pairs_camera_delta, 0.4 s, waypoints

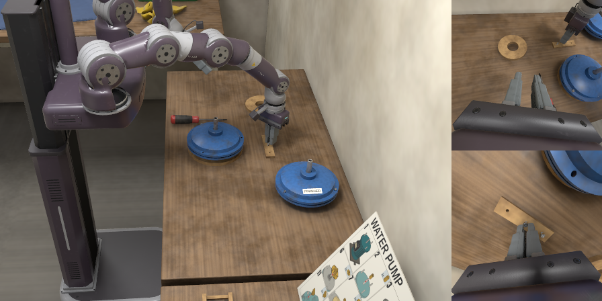R 153 -38 1779, -3 79 61, -77 -41 50, 8. L -62 -294 1869, 68 67 29, -27 59 -76, 22. Base. Camera 1080, 2 -79 -61

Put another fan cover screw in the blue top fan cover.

R: position x=-4 y=-24 z=-19 rotation rx=+0.1 ry=-0.2 rz=-0.1 grip=-8 | L: position x=+0 y=+0 z=+0 | base forward=+0 left=+0 turn_left=+0.0
